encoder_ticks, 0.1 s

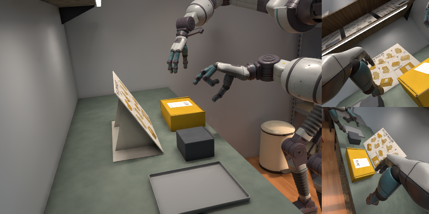R joints 159 65 -147 111 -76 31 172, 685 -332 228, 1 -1 -100, 76 65 0, 99, tips 21 -2 153, 30 117 155, 6 118 155. L joints 68 49 -63 129 -18 -58 76, 708 70 204, 69 -18 -70, -68 17 -71, 58, tips 21 -5 153, 22 -111 155, 9 -54 93. Torso joints 440. Base. Camera 1119 1006 489, -21 -92 -32, -97 25 -8
3858,2786,381,3315,1186,2406,4010,99,21,-2,153,30,117,155,6,118,155,2816,2606,1326,3515,1843,1388,2912,58,21,-5,153,22,-111,155,9,-54,93,440,0,0,2048

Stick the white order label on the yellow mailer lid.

done
